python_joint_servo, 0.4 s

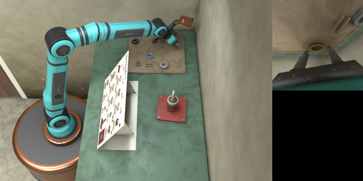R joints -28 12 98 0 33 1, 801 385 32, 54 28 -80, -46 89 0, 63. Base. Camera 653 -892 1399, -5 55 -83, 100 4 -4
arm.servo_j([-0.480, 0.202, 1.708, -0.007, 0.577, 0.010])
arm.gripper.move(0.063)
base.move(0.000, 0.000, 0.000)

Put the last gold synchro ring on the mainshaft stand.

arm.servo_j([-0.480, 0.205, 1.715, -0.007, 0.567, 0.010])
